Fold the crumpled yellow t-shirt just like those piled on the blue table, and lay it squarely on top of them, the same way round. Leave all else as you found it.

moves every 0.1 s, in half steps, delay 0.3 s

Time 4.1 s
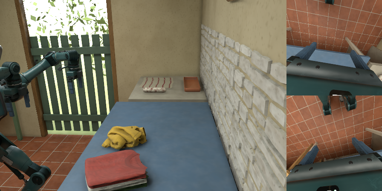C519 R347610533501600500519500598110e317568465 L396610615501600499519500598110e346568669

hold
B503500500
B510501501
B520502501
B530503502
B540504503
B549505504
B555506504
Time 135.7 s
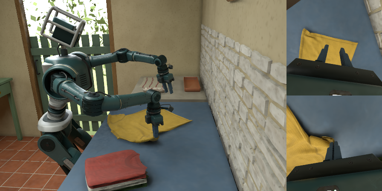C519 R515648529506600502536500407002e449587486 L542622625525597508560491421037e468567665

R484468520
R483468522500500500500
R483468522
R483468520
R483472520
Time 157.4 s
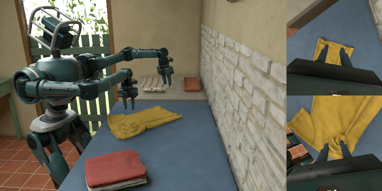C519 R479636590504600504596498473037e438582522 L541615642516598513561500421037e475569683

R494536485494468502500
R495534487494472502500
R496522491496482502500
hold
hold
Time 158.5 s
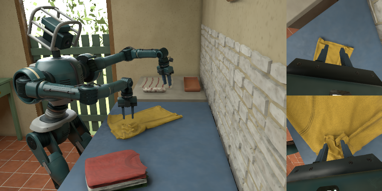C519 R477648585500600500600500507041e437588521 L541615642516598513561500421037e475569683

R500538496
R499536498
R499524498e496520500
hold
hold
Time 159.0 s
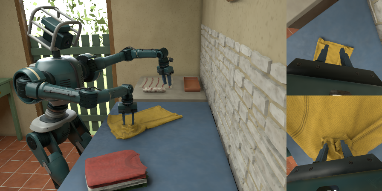C519 R477657584500600500600500507041e437592521 L541615642516598513561500421037e475569683

hold
R500500500500500500510
hold
hold
hold
R500500500500500500509
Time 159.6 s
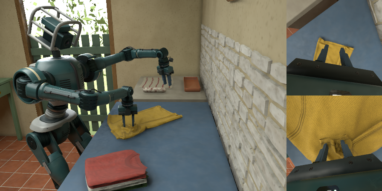C519 R477660584500600500600500507041e436595521 L541615642516598513561500421037e475569683

hold
R500500500500500500509
hold
R500500500500500500509
hold
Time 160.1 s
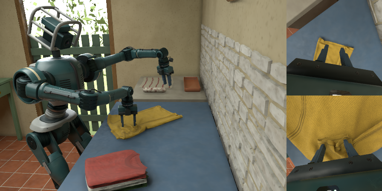C519 R477660584500600500600500507059e436595521 L541615642516598513561500421037e475569683

R500502500500500500509
hold
hold
hold
R502494499
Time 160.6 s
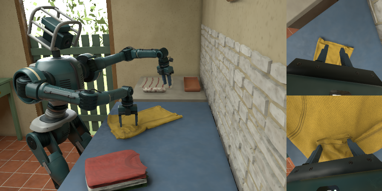C519 R477660584500600500600500507081e436595521 L541615642516598513561500421037e475569683

R502466499
R500434500
R500418500
R500424500
R500452500
hold
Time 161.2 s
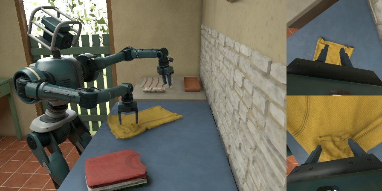C519 R477656583500600500600500507086e437591520 L541615642516598513561500421037e475569683

R500498500
hold
hold
B497503501
B493509503
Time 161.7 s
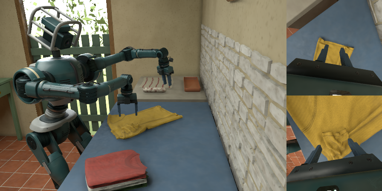C519 R477643583500600500600500507086e437586519 L541615642516598513561500421037e475569683

B488516505
B483523506
L501500502 B479528507
B476531508
B474534510
B473535510
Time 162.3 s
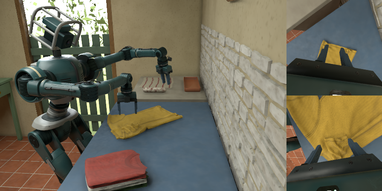C519 R476643592500600500600500508086e437586528 L539615652516598513562500422037e473569692

B473535510
B474533509
B476531509
B479527508
B483522506
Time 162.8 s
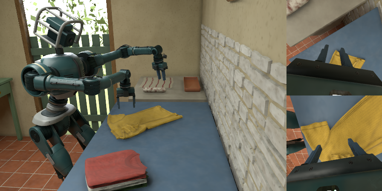C519 R472643618500600500599500512086e435586552 L533615680516598513565500424037e465569717

B488516504
B493510503
hold
hold
hold
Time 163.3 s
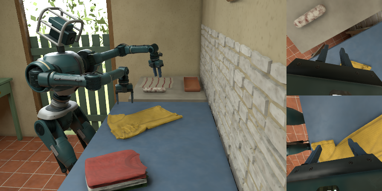C519 R468643637500600500599500514086e434586570 L528615700515598514567500426037e459569736

hold
hold
R495502498499514498497 L499510487
R491504493499528498493 L495520474498502501500
R488506492497534499500 L495526467
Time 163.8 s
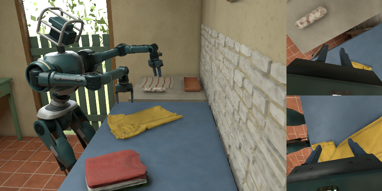C519 R468643638500600500599500515086e434586571 L528615702515598514567500426037e459569737

R488506492497534499496 L496524469
R489504494499534498500 L496524469501502502500
R488504492499534498496 L494524470499502503500
R488504492497534499500 L495524467
R488504492497534499496 L496526469
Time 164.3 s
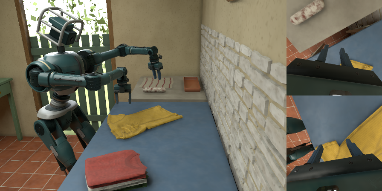C519 R466644637501600498600499492075e433586569 L527619696515598513566500425037e461569736

R491504493499534498500 L496524469498502501500
R489506494498534496496 L496524469
R489506494497534497500 L496524469498502501500
R486504493497534499496 L494524470
R488504492499534498500 L496524469498502501500
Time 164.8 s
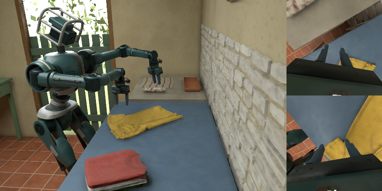C519 R463645635502600497592497462067e433587567 L526626688514598512565500424037e464570732

R488504492499534498497 L496524469
R488504492497534499500 L496526469499502503500e512496482
R488504492497534499496 L496524469e515500479
R489506494499534498500 L496522469e512502482
R489506494499534498496 L495524467498502501500
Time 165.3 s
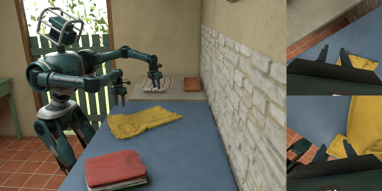C519 R460646633503600495578495437056e432588565 L525632680513599511564500423037e467572729

R486504493497532499500 L496526469
R486504493497532499496 L494526470
R488504492497534499500 L494524470498502501500
R488504492499534498496 L495524467
R489504494498534496500 L496524469
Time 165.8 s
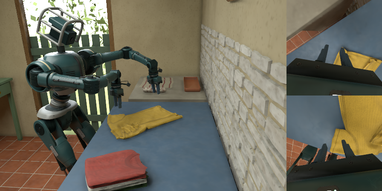C519 R456647631502600493552492415048e432589564 L524639671512599510563500422037e470572723

R489506494497534497496 L496524469501502502500
R487506495497534499500 L497524471499502503500
R487504495499532498500 L497522471
R493502494499520498500 L497514482
hold
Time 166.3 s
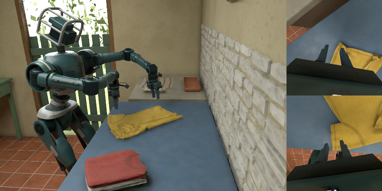C519 R453648629502599490522490403036e431590562 L522646663511599509562500422037e474575717

R500500500 L500500500
hold
R498502501 L500502500
R499516503 L500516500
R499532503 L502532499
R501540502 L502540499
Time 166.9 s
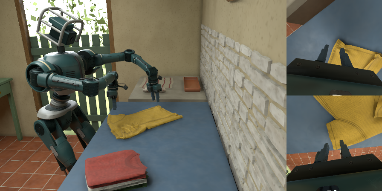C519 R451649628501599489507489401036e431591561 L522649659511599509562500421037e475576714

R501540502 L502540499
R500538504 L501540502e503510492
R500536504 L503536501
R499524503 L502522499
hold
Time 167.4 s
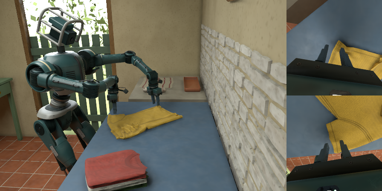C519 R451657629501599489507489401036e431595562 L522656659511599509562500421037e476579713

hold
hold
R500504496501500502492 L503506497500500500491
R501504491499500503483 L506506493501500502482
R501502487498500501500 L507506491
R502502484497500499483 L506506493501500502483
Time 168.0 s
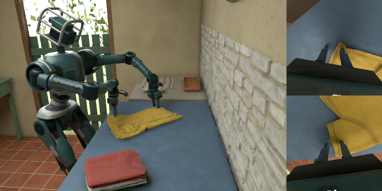C519 R451661629501599490507490401035e430597563 L522661659511599508562500421037e476580712

R503500486 L504506494
R502498488500500500495 L504506494503500501495
R502500488 L505506491502502499495
R502500490 L506506493
R502500495 L505506496
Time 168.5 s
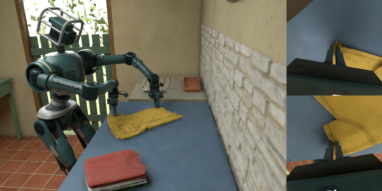C519 R451661627501599489508489401008e430597561 L524661656511599508562499421009e477581709

hold
hold
hold
hold
R503480497505496502500 L500496500
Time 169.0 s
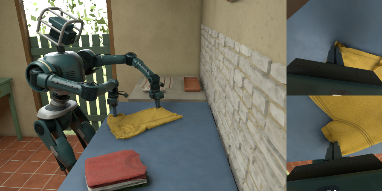C519 R452661625501599489508489401003e429597559 L525661655512599509561500421003e478581707

R504458494512492502500 L499488498
R506448493516490502500 L501482497
R506448493513488501500 L500478496
R509456490507486501500 L502482495
R512462486503484501500 L504486494
R513466484501484502500 L507488495
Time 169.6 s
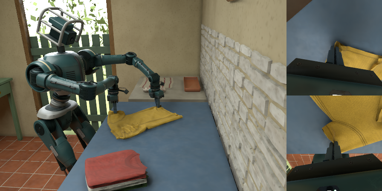C519 R452653624500600498514498401003e429594554 L525658655511599509561500421003e478580708

R515468483500486500500 L507488495
R515468483500486500500 L506488493
R515468483500484500500 L504488494
R517472478500484500500 L506490493
R520474474500484500500 L508492492
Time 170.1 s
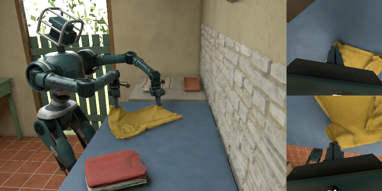C519 R456643620500600500527500404003e428589550 L526654653511599509561500421003e478579707

R520478474500484500500 L507494491
R520480474500484500500 L507494491
R521480474500484500500 L507492491
R523480473500484500500 L507492491
R524484468500482500500 L508494488
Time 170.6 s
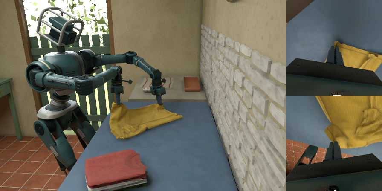C519 R460636614500600500541500409003e427584547 L528652651511599509561500421003e478578705

R528488462500480500500 L510498487
R529492462500480500500 L510498487
R527494467500480500500 L510498487
R517496480500488500500
hold
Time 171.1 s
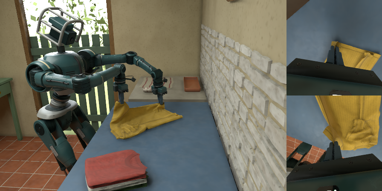C519 R467631605500600500555500417003e425581543 L530650648511599509561500421003e479578701

hold
hold
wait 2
R501500497500498500500 L502500499
R512504482500490500500 L506500493499498498500
R527506465500482500500 L508502488498500496500
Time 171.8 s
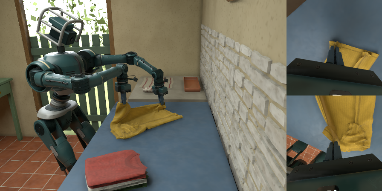C519 R470631602500600500561500421003e424581542 L531650647511599509561500421003e480578699

R532508458500480500500 L512504486500500494500e504498488
R532510458500478500500 L512504486e502498484
R529516462500478500500 L511504485e503498481
R527524465500478500500 L510508487499500498500
R525526468500480500500 L508508488
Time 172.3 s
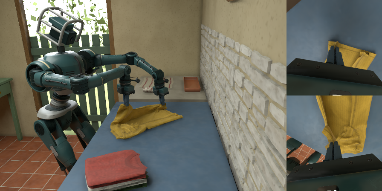C519 R475632595500600500570500429003e424581540 L533651645514599508561498421003e480579698

R526526469500480500500 L509510490
R523528473499480498500 L509510490
R519532477499480498500 L505512491
R517534478500480500500 L505512491
R515536479500482500500 L506512493
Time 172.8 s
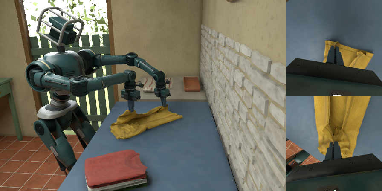C519 R482638586500600500583500444003e423583539 L536652641515598508561497421003e481579693

R515538483500482500500 L504512494
R512538486500484500500 L503512497
R508538488500484500500 L503512497
R508536488500484500500 L503512497
R506522493 L503508497
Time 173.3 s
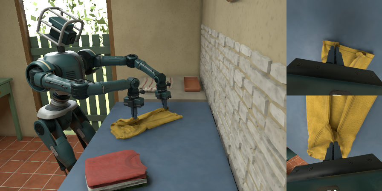C519 R487648580500600500591500459003e423587540 L537656639515598508561497421003e481582690

hold
hold
hold
hold
R499502498 L506500493
R498506496 L509502485
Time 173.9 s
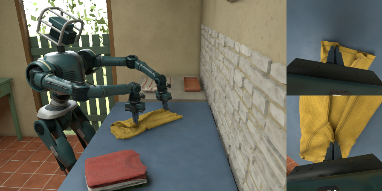C519 R488654579500600500594500467003e423591541 L538658639515598508561497421003e481583688

R498510494 L511502480
R498510494 L511502485
R498506496 L507502491
L503502497
hold
hold
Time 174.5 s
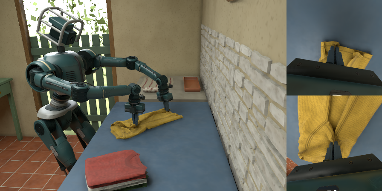C519 R488655578500600500594500467003e423591541 L540658635515598508561497421003e481584683

hold
hold
L502500499
hold
hold
L500500500
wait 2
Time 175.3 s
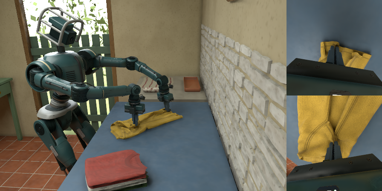C519 R487655577500600500594500467003e423591541 L540658635515598508561497421003e481585682

R504500498500498500507 L503500497500500500507
R507500497500498500516 L506500493500500500516
R509500496 L506500493
R509500496500502500511 L506500493500500500513
R510500498 L505500491
R510500498500500500506 L505500491500500500506
R510500498 L506500493
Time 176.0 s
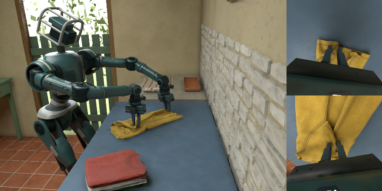C519 R489655577500600500595500468023e423591541 L541658634515598508561497421023e481585680

R509498496500500500506 L506498493500500500506
R509498496 L505498491
R507492497 L506494493
R508470499 L506472493
R506446500 L505444496
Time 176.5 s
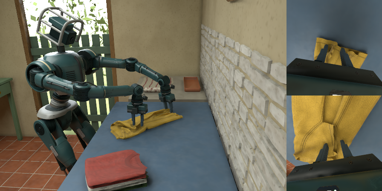C519 R491655576499600500594500467040e424591543 L543658632515599508561497421040e481586677

R506432498 L505430496
R502432499500502500500 L504430498
R490436508500512500500 L502426499
R474438520500522500500 L499418503e499450509
R467438525500526500500 L496414506
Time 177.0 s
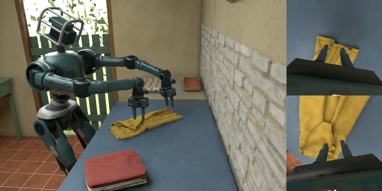C519 R493644575500600500594500467040e425586544 L544646630515598508561497421040e481582676

R468442522500526500500 L496418506
R480462515500518500500 L497450503
hold
hold
R500502500
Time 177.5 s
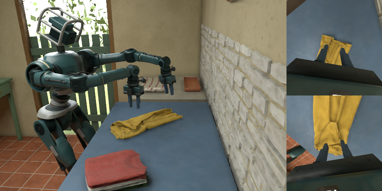C519 R486628580500600500586500450040e423579540 L543625631516598508561496421040e481570679

L500500500
hold
B499497505
B497491515
B494485526
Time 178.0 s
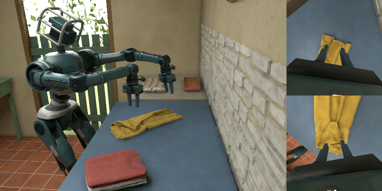C519 R486627581500600500586500448040e423578539 L543625631515599508561497421040e481569679

B491479536
B490475545
B488470553
B487467558
B486464563
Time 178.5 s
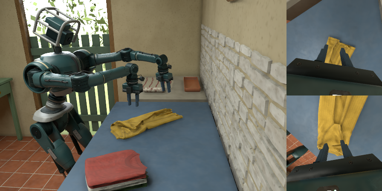C519 R485627586500600500590500456040e425578539 L538625641514599509568497427040e473569682

B487463566
B486462566
B486463565
B487465561
B488468556
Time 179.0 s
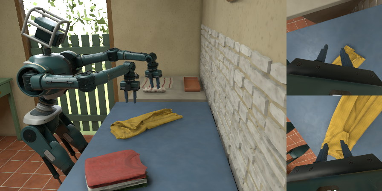C519 R481627598500600500597500477040e433578540 L520625664512599512583497444040e448569690

B490472549
B491477541
B493483532
B495488522
B498495510
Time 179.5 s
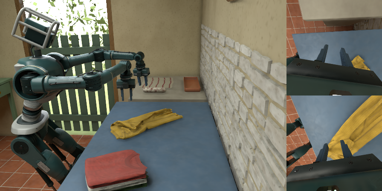C519 R474627609500600500600500498040e439578542 L498625681510599514592497462040e422569691

hold
hold
hold
hold
hold
